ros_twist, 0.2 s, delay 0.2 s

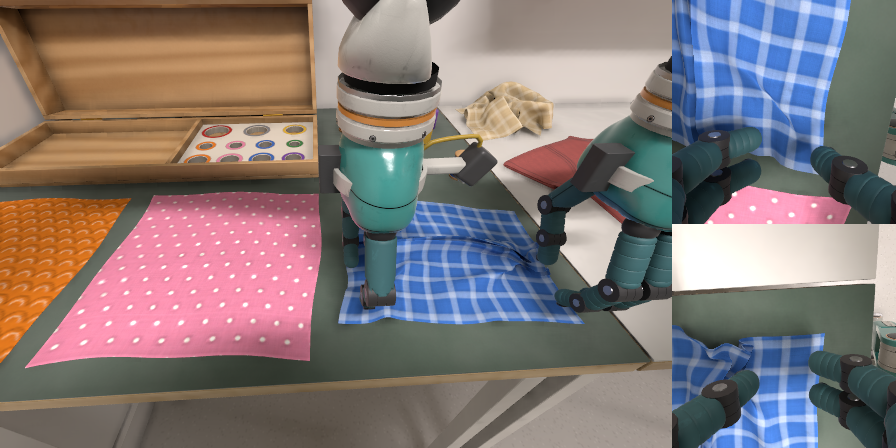R 358 -235 42, 0 -1 -100, -100 0 0, 31, tips 0 -25 145, 12 24 146, -12 24 146. L 369 -43 40, 0 1 -100, -100 -1 0, 31, tips 0 26 145, 12 -22 146, -12 -22 146. Base. Head -3 42. Camera 191 -4 265, 74 -4 -67, -5 -100 0

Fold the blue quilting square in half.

right_twist: {linear: {x: -0.001, y: -0.001, z: -0.015}, angular: {x: 0.00, y: 0.00, z: 0.00}}
right_gripper: {position: 0.031}
right_thumb: {thumb_x: 0.000, thumb_y: 0.000, thumb_z: 0.000}
right_index: {index_x: 0.000, index_y: 0.000, index_z: 0.000}
right_middle: {middle_x: 0.000, middle_y: 0.000, middle_z: 0.000}
left_twist: {linear: {x: -0.005, y: 0.006, z: -0.020}, angular: {x: 0.00, y: 0.00, z: 0.00}}
left_gripper: {position: 0.031}
left_thumb: {thumb_x: 0.000, thumb_y: 0.000, thumb_z: 0.000}
left_index: {index_x: 0.000, index_y: 0.000, index_z: 0.000}
left_middle: {middle_x: 0.000, middle_y: 0.000, middle_z: 0.000}
cmd_vel: {linear: {x: 0.000, y: 0.000}, angular: {z: 0.00}}
head: {pan: 0.00, tilt: 0.00}
